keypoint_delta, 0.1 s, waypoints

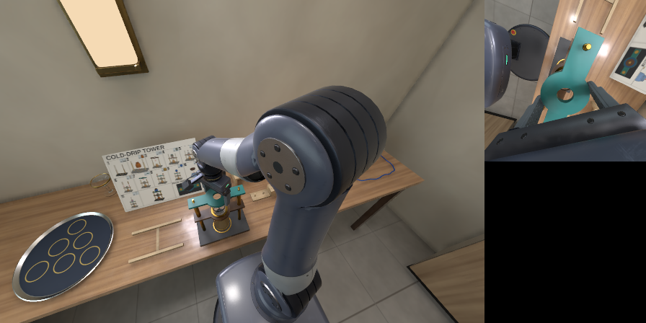R -93 538 344, 0 100 0, -82 0 57, 86. Base. Camera 803, 0 72 69, 100 0 0

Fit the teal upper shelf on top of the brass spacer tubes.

R500500500513500491487499509 B500501500
